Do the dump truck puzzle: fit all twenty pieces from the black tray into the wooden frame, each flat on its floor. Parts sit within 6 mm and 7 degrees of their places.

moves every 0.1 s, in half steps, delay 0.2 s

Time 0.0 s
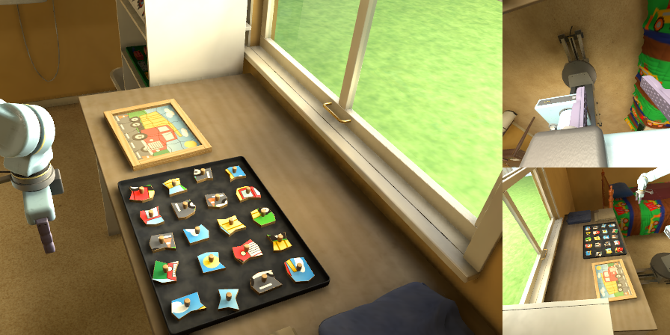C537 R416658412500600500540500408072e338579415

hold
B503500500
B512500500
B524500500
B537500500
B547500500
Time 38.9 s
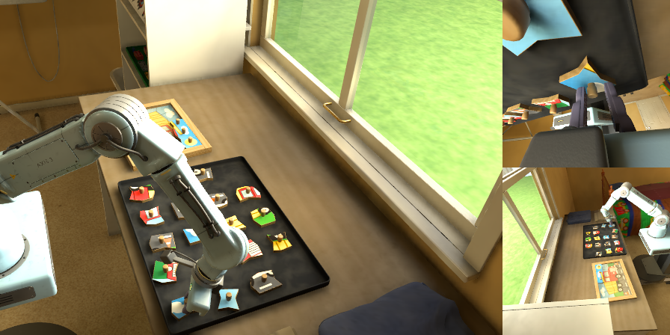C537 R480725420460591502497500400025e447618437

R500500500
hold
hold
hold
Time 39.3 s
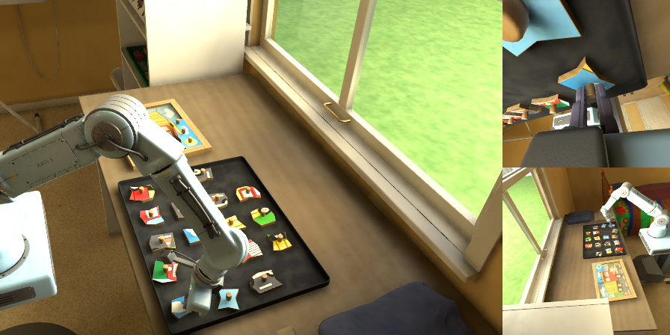C537 R480725419460591502497500400013e447618437

R500500500500500500496
hold
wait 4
R500482500
R498462506
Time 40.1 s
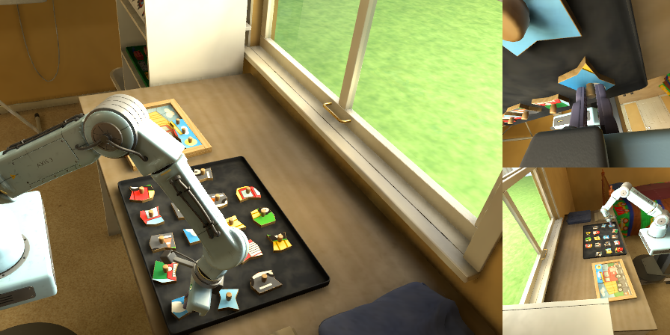C537 R480725419460591502497500400013e447618437

R495446528500504500500
R491442554499508502500
R486454582499514502500
R483474598500520500500
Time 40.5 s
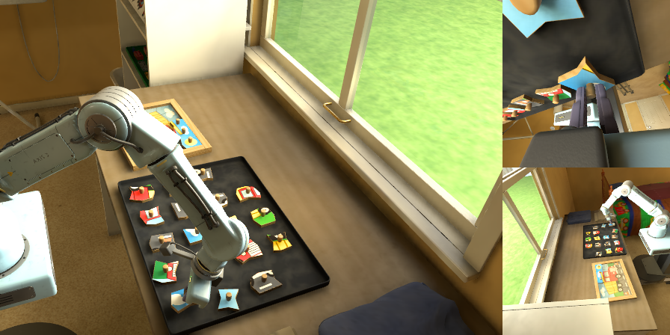C537 R480718422460592502496500400013e444613438

R483490606500524500500
R483496606500524500500
R485500606502524501500
R484500608502526501500
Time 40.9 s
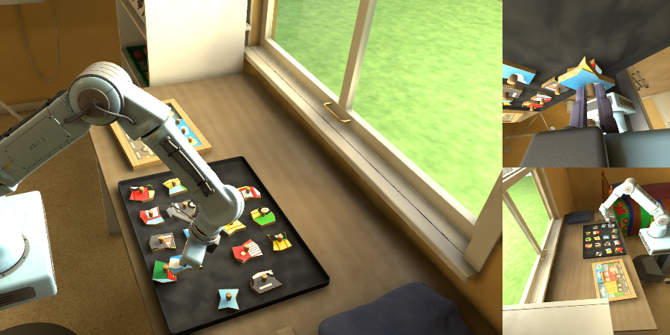C537 R476711442460591507482500402013e439607448

R483500606500526500500
R483500606501524498500
R483500606503524499500
R483500604502524501500
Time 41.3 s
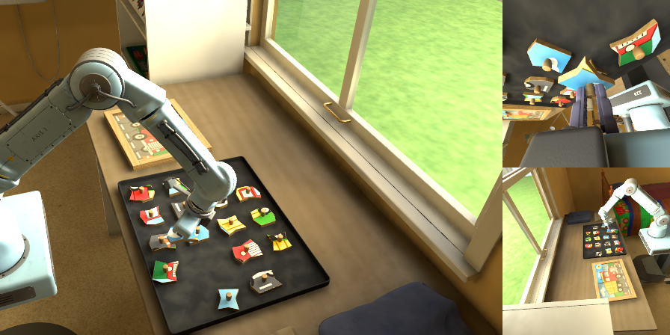C537 R473711465462591515463500407013e435605459

R483500606500524500500
R482500608500524500500
R483498606500526500500
R485498606500526500500
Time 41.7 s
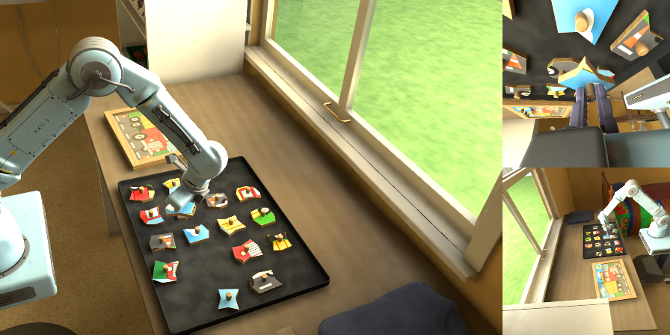C537 R469711489466592522447500415013e431604469

R485500606501524498500
R483500606503524499500
R483500604502524501500
R483500606500526500500
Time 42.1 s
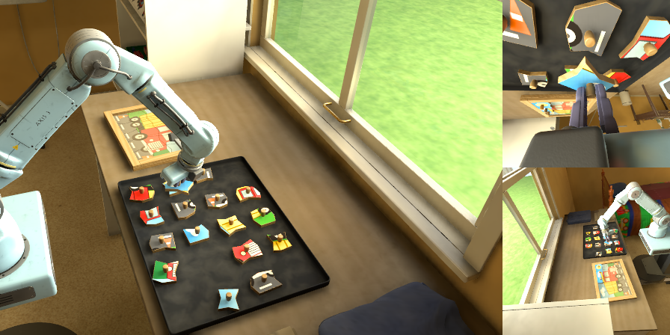C537 R466711512471592527432500427013e426605481

R482500608501526498500
R483498604501524498500
R486500603500524500500
R483502606500524500500
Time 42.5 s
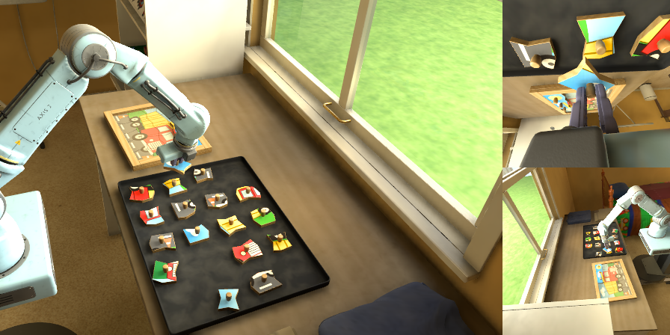C537 R462711536477592533419501441013e420607492

R483500604501524498500
R483498604501524498500
R483498606500526500500
R483500604500526500500
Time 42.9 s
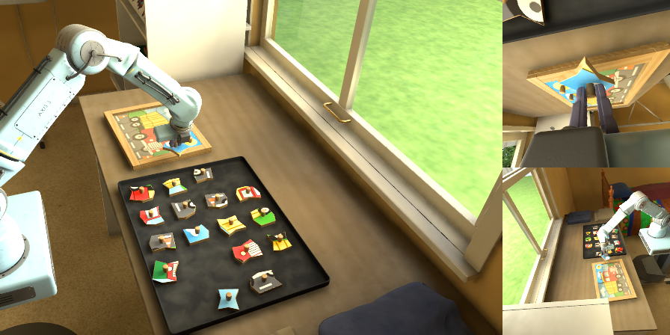C537 R458711562485592537409501459013e411614508

R485500606501524498500
R483500604501524498500
R484500602501524498500
R485500604501524498500
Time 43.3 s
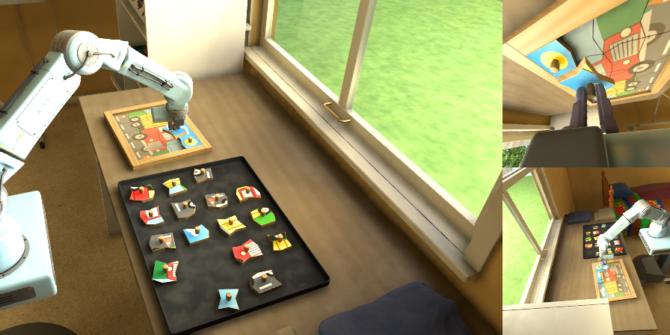C537 R455711582491592538403501475013e405621517

R486504603500524500500
R486508601502522501500
R489516585503512499500
R491522566501506498500
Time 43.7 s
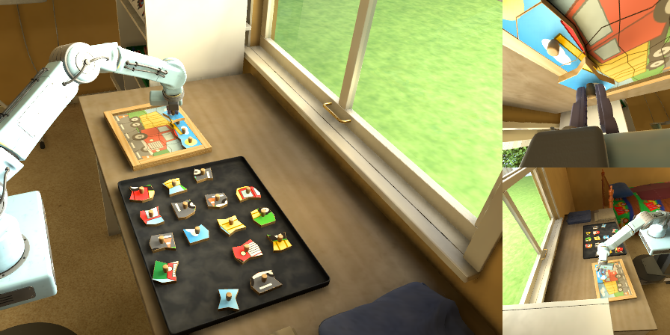C537 R450711608499592539400501495013e398641531

R495524541
R501524517
R501514504
R500510500
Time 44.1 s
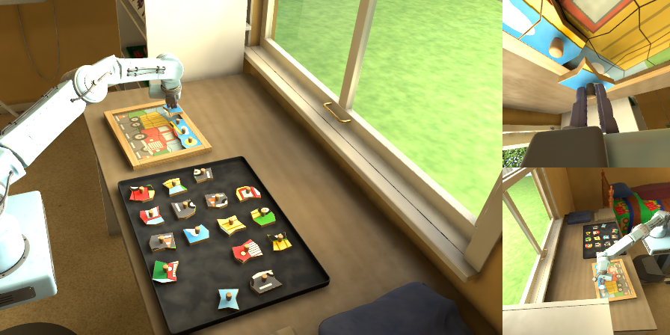C537 R448715620502592539400502500013e400654534

hold
hold
hold
R500500500
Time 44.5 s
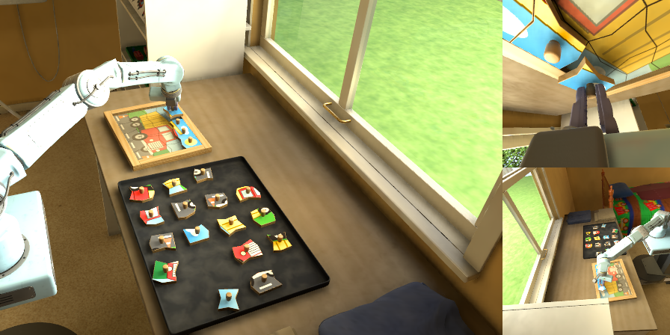C537 R448718620502592540400502500013e401656534

R494504498500498500500
R490506497498498499500
R492506498
R496508499
R498510499
R500510500
